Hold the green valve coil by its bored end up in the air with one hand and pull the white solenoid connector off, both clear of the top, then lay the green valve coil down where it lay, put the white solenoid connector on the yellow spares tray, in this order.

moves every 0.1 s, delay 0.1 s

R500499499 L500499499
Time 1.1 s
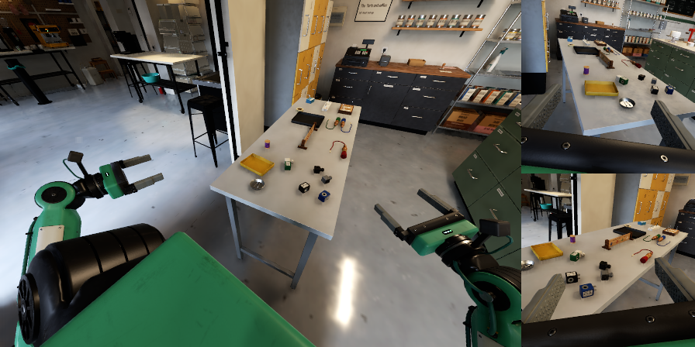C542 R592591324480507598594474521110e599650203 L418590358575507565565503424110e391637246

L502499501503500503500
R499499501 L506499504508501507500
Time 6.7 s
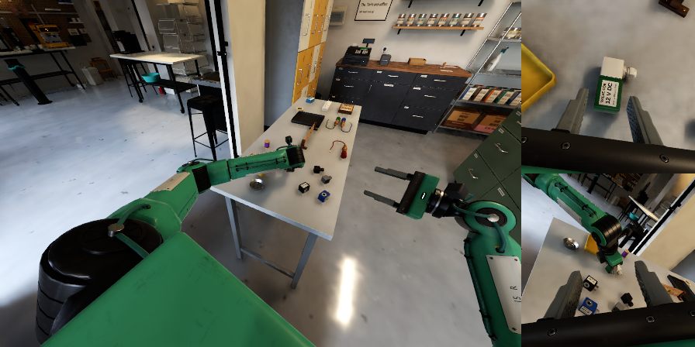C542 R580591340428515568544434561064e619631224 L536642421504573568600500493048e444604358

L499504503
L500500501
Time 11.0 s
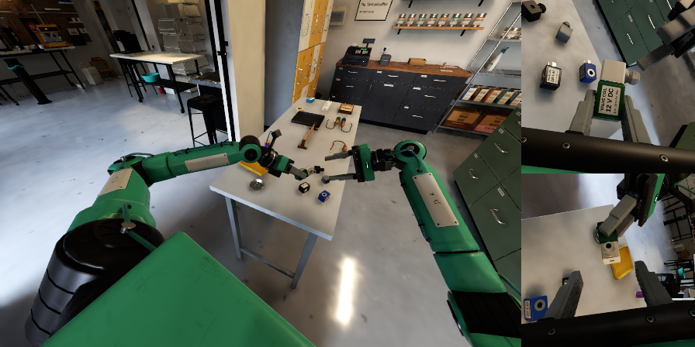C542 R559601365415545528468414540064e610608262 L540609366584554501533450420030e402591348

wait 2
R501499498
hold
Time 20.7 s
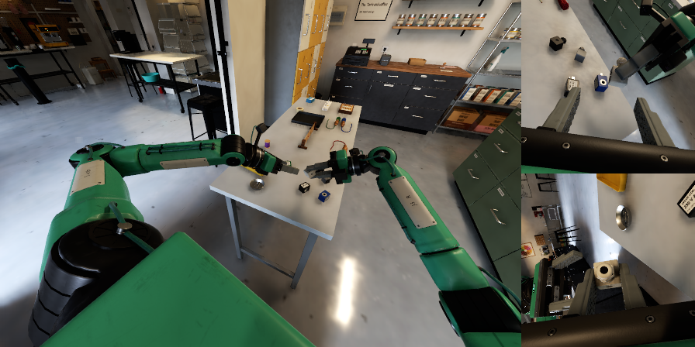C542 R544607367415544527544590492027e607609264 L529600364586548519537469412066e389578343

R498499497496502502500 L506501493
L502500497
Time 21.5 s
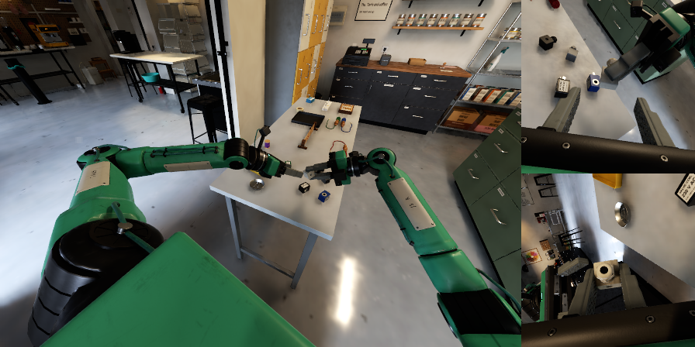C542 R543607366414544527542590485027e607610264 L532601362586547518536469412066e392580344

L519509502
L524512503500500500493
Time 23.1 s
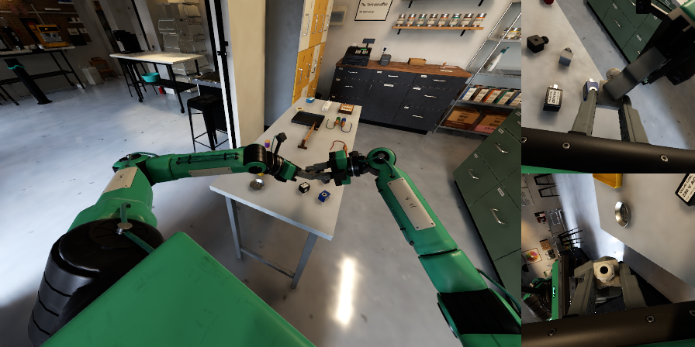C542 R543607366414544527542590485027e607610264 L545608364586547518536469412026e405591350

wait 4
R500499499500500500525
hold
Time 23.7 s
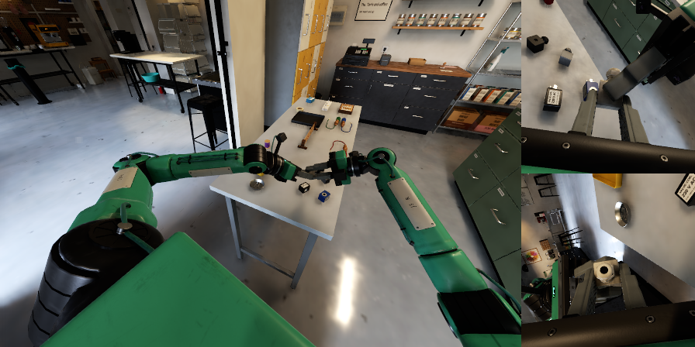C542 R543607366414544527542590485027e607610263 L545608364586547518536469412026e405591350

hold
hold
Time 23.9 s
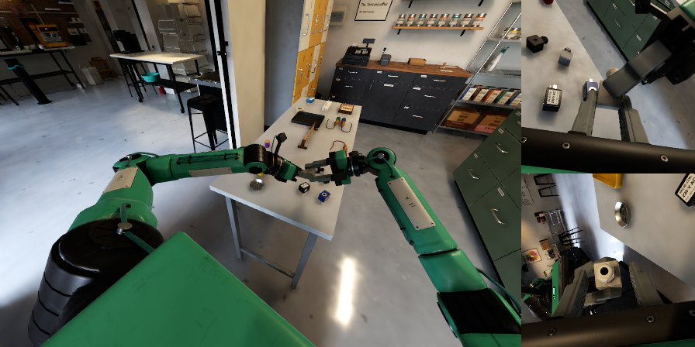C542 R543607366414544527542590485052e607610264 L545608364586547518535469412026e405591350

hold
hold
R506495496500500500507 L496499500
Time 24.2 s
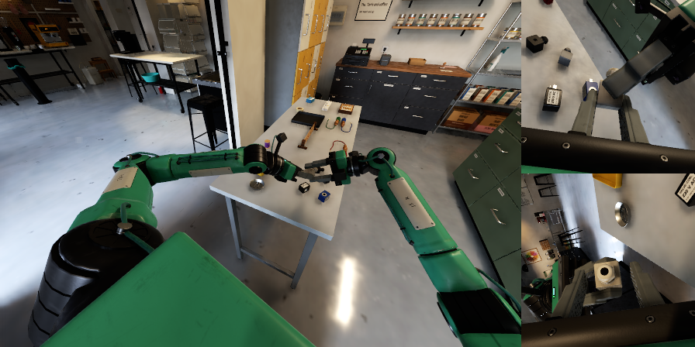C542 R543607366414544527542590485052e607610264 L545608364586547518535469412026e405591350

R514491493500500500515 L492499502
R527485489 L485499506
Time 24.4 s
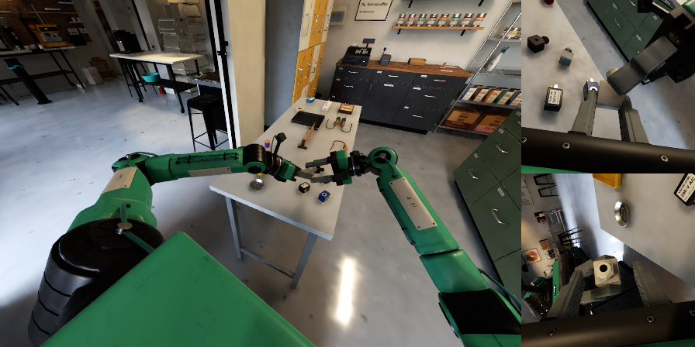C542 R545606366414544527542590485067e607609263 L544608365586547518535469412026e404591350

R537480487501500500508 L480499510500499501500
R544477485 L473499518500497502500
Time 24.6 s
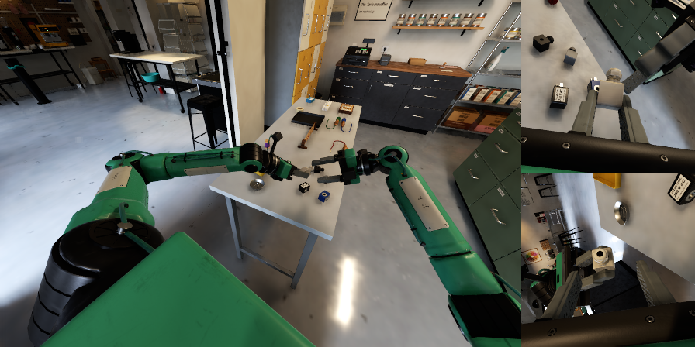C542 R551603363414544527542590485075e610608262 L540608367586547518536469412026e402589349

R545476484 L469500525500494503500
R543477484 L468501531500490505500
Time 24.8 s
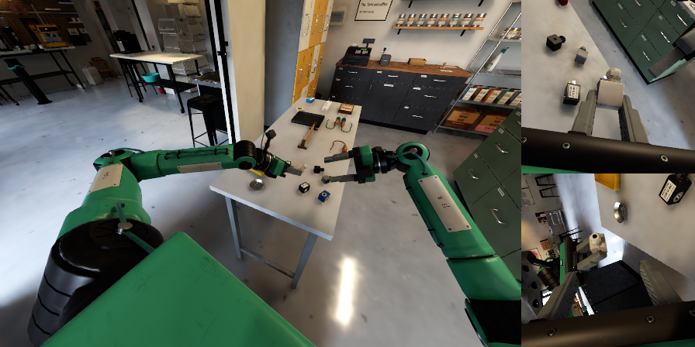C542 R560598361415544527542590486075e615606259 L534608371585549520539469413026e397585347

R537479486 L469503533500486507500
R527484490 L471504535499483509500
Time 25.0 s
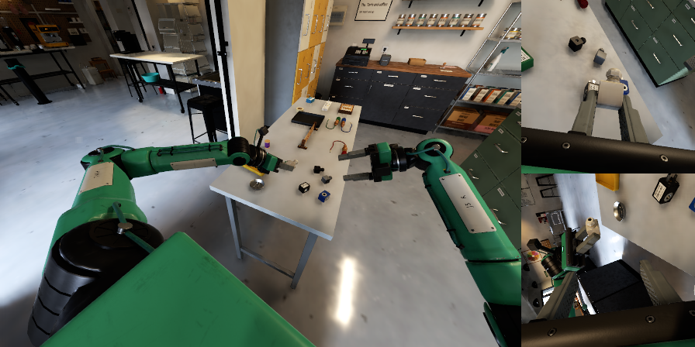C542 R569593358415544527542590486075e620604256 L528609378581552527547471416026e393581345

R517490493 L472505536499482509500
R508495496 L473507538499482509500
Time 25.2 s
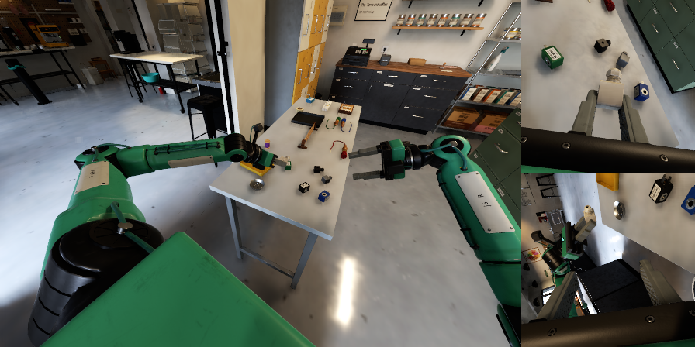C542 R574591356414544527542590486075e622601255 L522610386573558536558473423026e391579344

R503498498 L473508538499483509500
L474509537499483509500
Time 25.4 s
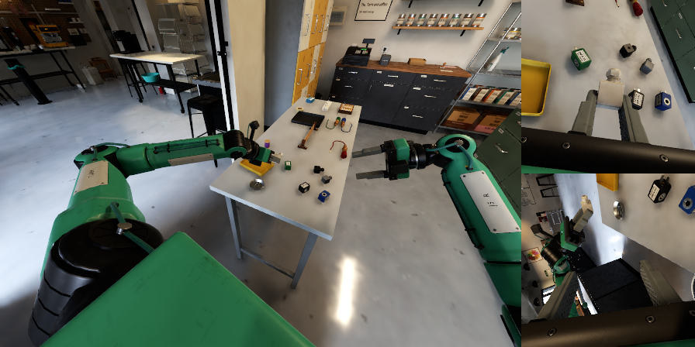C542 R575590356414544527542590486075e623601254 L516612394565562544569477431026e391579344

L476510536500482509500
L478513535500482509500
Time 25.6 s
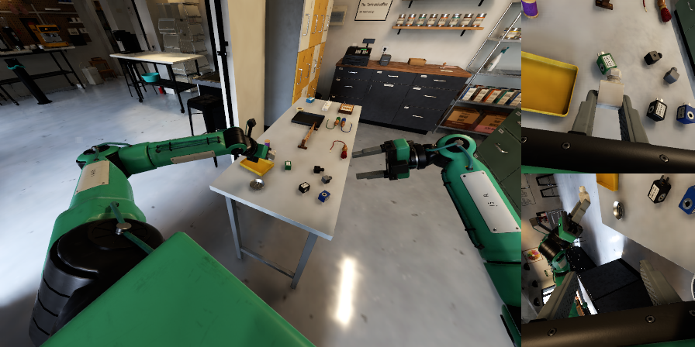C542 R575590356414544527542590486075e623601254 L511614402555567551578481441026e392579344

L479515534499483509500
L480517531499483509500
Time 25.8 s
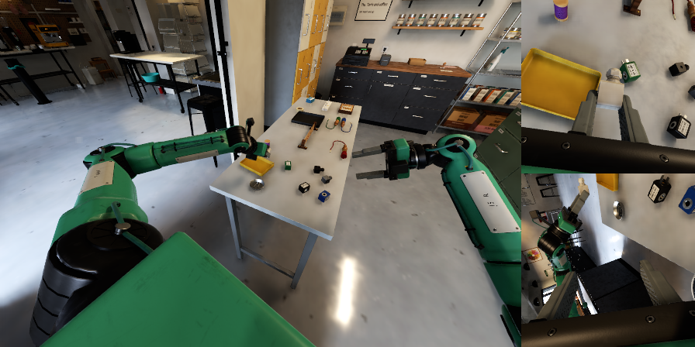C542 R575590356414544527542590486075e623601254 L506617410543570557586486451026e394581346

L481520528499483509500
L484525524500484509500
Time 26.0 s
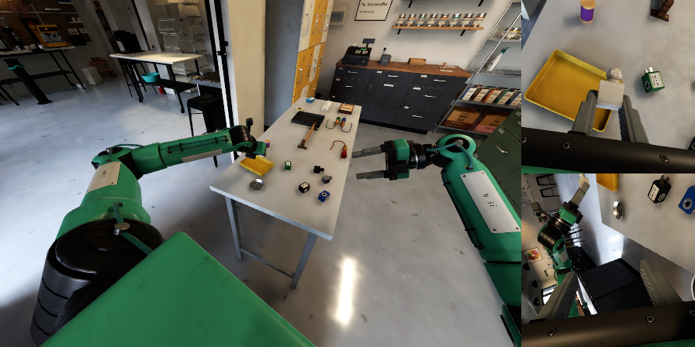C542 R575590356414544527542590486075e623601254 L502621416532573561592491462026e397583348

L487529521500486508500
L491530516500490505500
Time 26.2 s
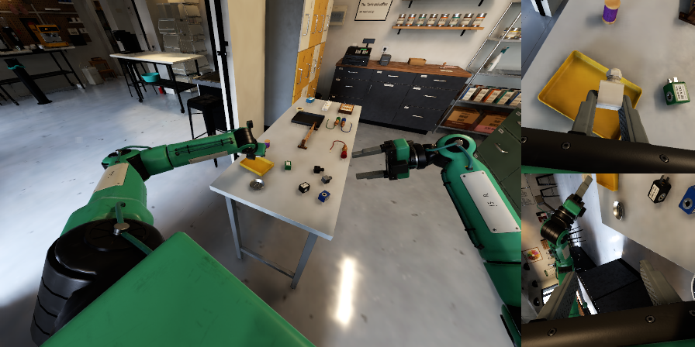C542 R575590356414544527542590486075e623601254 L499627422520575563596497473026e401586349

L494528509
L497520503
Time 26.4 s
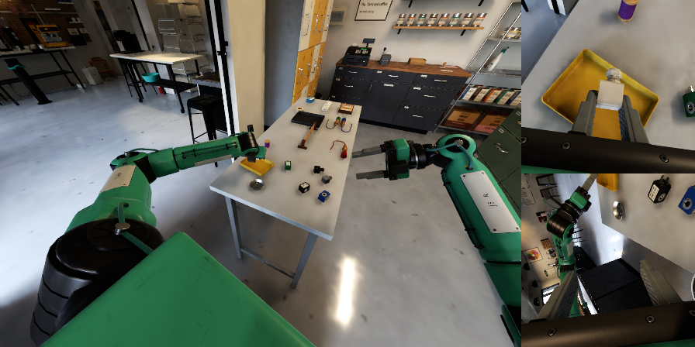C542 R575590356414544527542590486075e623601254 L497633425514575564598500479026e404589350

L499512500
L500505499
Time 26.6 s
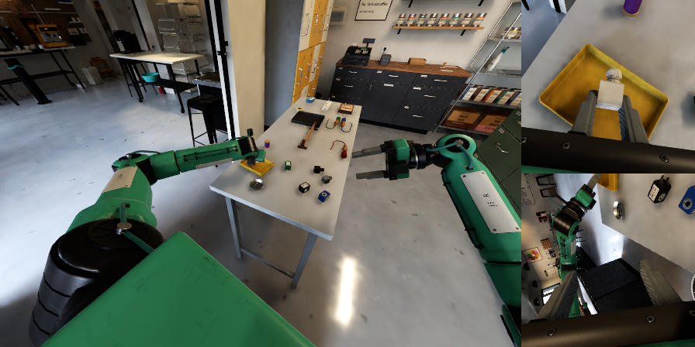C542 R575590356414544527542590486075e623601254 L496638426514575564598500479026e404590350

hold
hold
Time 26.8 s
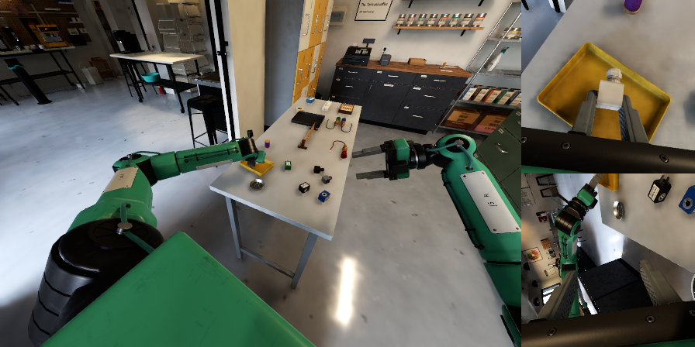C542 R575590356414544527542590486075e623601254 L496639426514575564598500478026e405591350

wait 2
L501501499
L501503499
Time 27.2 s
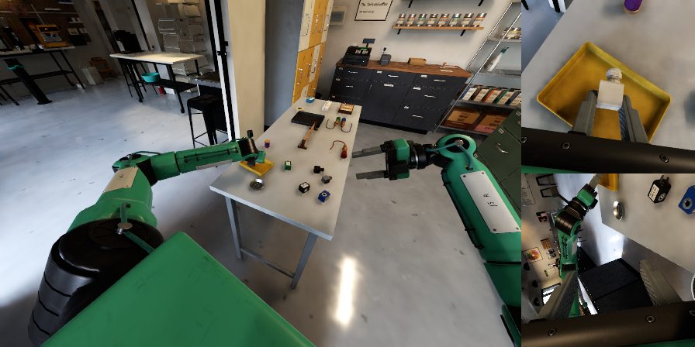C542 R575590356414544527542590486075e623601254 L496639426514575564598500478026e404591350

L500505498
L500504498
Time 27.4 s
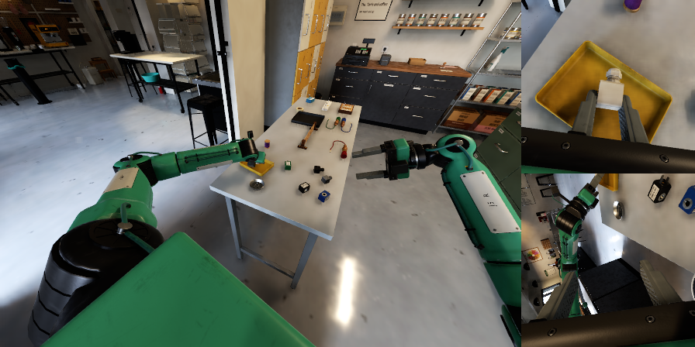C542 R575590356414544527542590486075e623601254 L496640426514575564598500478026e405591350

L500504499
L501504499
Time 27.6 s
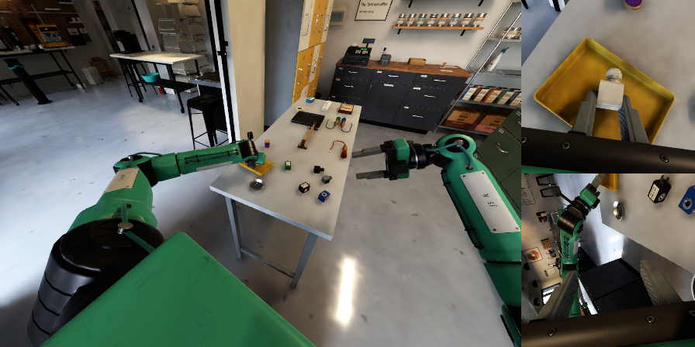C542 R575590356414544527542590486075e623601254 L496641426514575564598500478026e405592350

L500504499
L500504499
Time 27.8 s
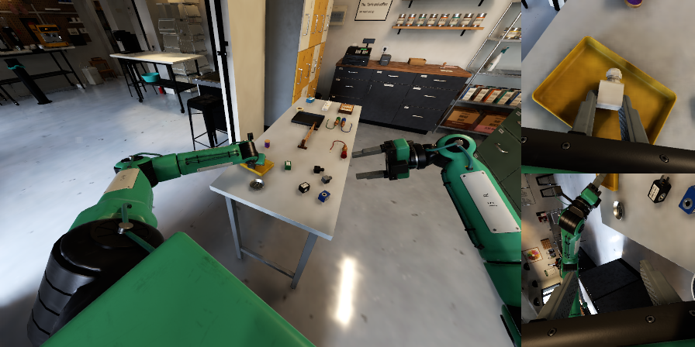C542 R575590356414544527542590486075e623601254 L497642426514575564598500478026e405592350

L500503499
L500503498
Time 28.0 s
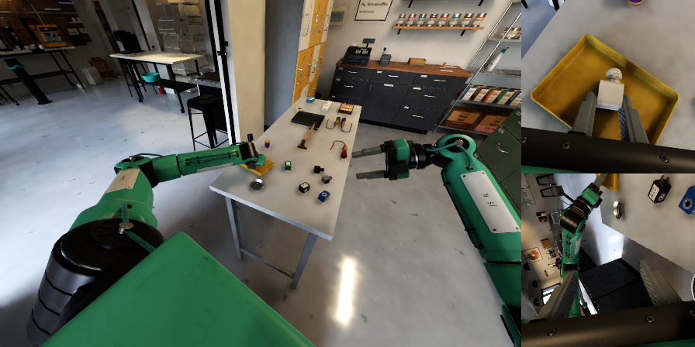C542 R575590356414544527542590486075e623601254 L496644426514575564598500478026e405592350

L500502498
L500502499
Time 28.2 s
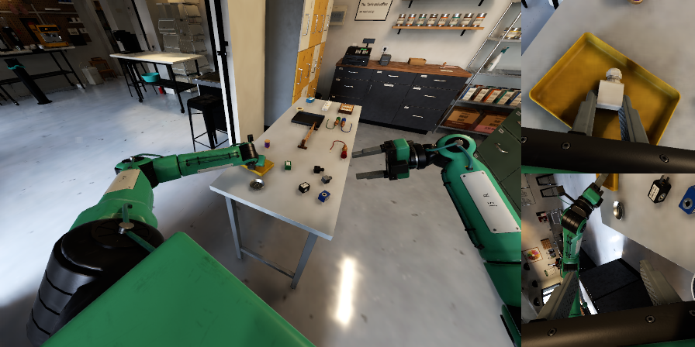C542 R575590356414544527542590486075e623601254 L496644426514575564598500478026e405593350

L500502499
L500503499
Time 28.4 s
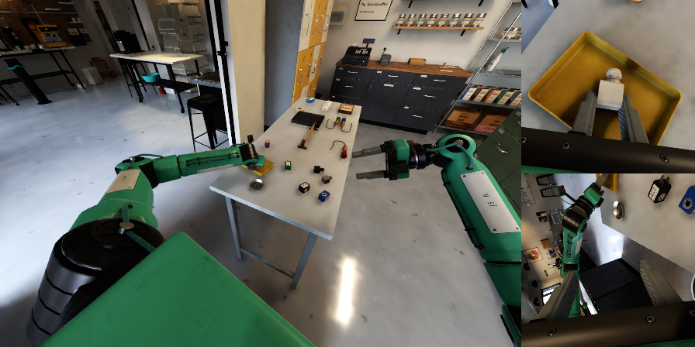C542 R575590356414544527542590486075e623601254 L496645426514575564598500478026e405593350

L500499499
hold
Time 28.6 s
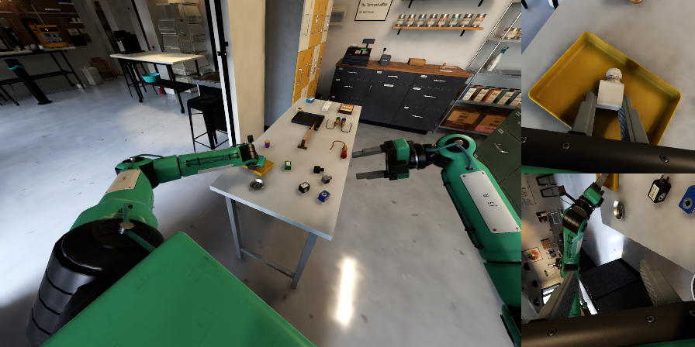C542 R575590356414544527542590486075e623601254 L496645426514575565598500478026e405593350

hold
hold
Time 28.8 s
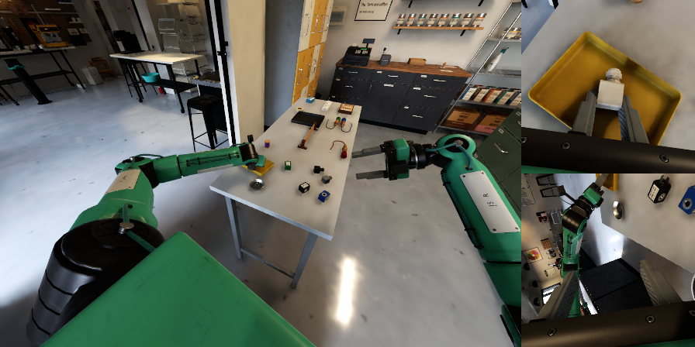C542 R575590356414544527542590486075e623601254 L496645426514575564598500478026e405593350

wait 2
L500499498500500500520
hold
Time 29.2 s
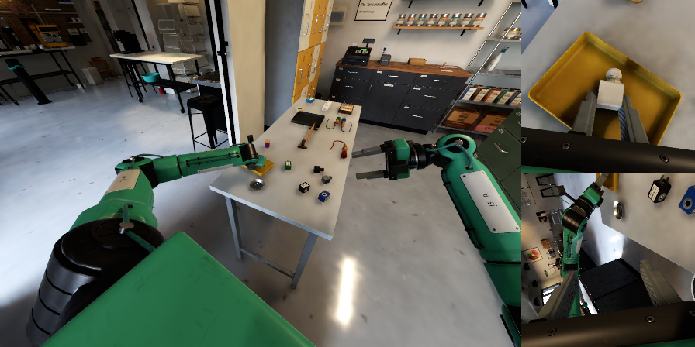C542 R575590356414544527542590486075e623601254 L496645426514575564598500478026e405593350

hold
hold
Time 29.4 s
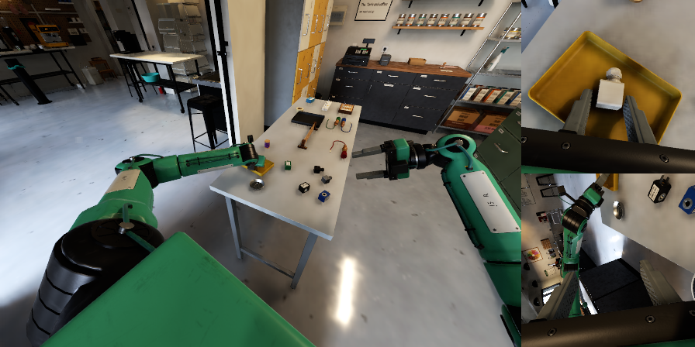C542 R575590356414544527542590486075e623601254 L496645426514575564598500478046e405593349

L500496498
L499491495
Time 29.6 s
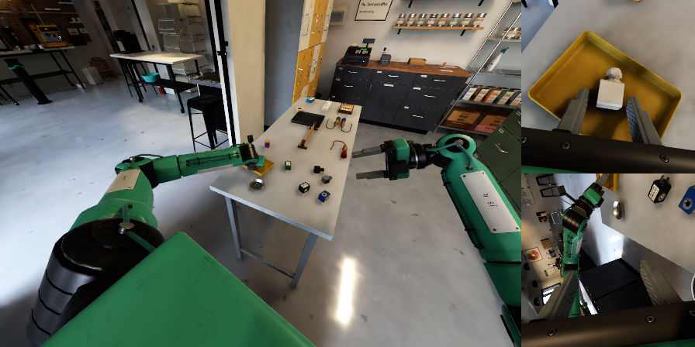C542 R575590356414544527542590486075e623601254 L496645426514575564598500478046e405593349

L498483490
L497472483
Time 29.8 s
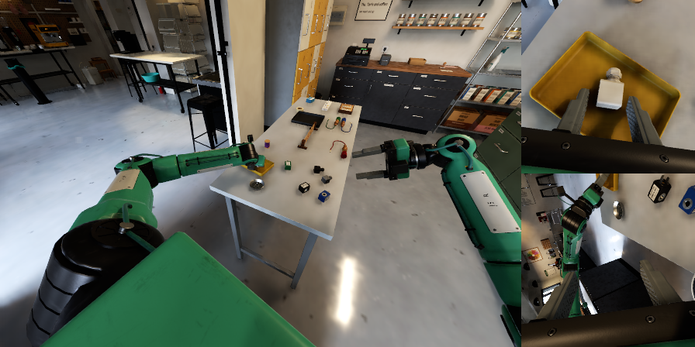C542 R575590356414544527542590486075e623601254 L496644425514575564598500478046e404592349

L496463477500500500509
L495457474
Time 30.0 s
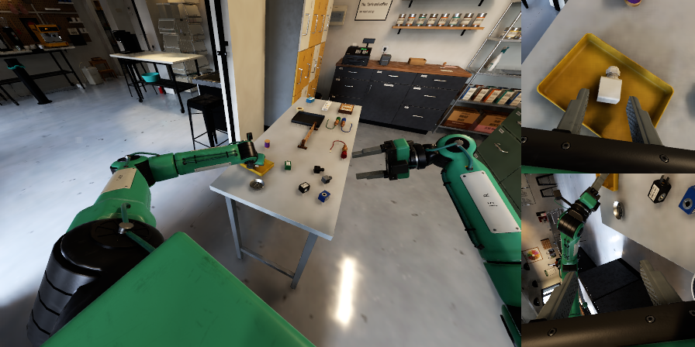C542 R575590356414544527542590486075e623601254 L496639422514575564598500478046e402590349

L495456474500500500519
L496458476
